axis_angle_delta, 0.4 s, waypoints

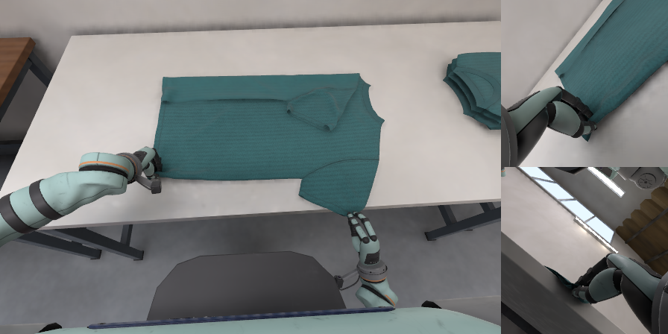R 269 -264 801, 98 18 -7, 7 1 100, 0, tips 13 29 105, 18 40 105, 3 37 104. L 408 224 814, 0 0 -100, -100 8 0, 6, tips 14 -29 105, 18 -47 105, 3 -48 105. Base. Head -3 56. Camera 112 -4 1372, 47 -3 -88, -5 -100 1

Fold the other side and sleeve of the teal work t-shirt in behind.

right position: 0.0 0.0 0.0; thumb: 0.3 3.2 -1.6; index: -0.3 -1.9 -1.0; middle: 0.2 -0.8 -0.5
left position: 0.1 0.0 -0.2; rotation: -0.02 1.00 -0.08 0.3; gripper: 0.0; thumb: 0.0 -0.8 -0.1; index: 0.0 0.8 -0.2; middle: 0.0 0.7 0.0
base: 0.0 0.0 0.0
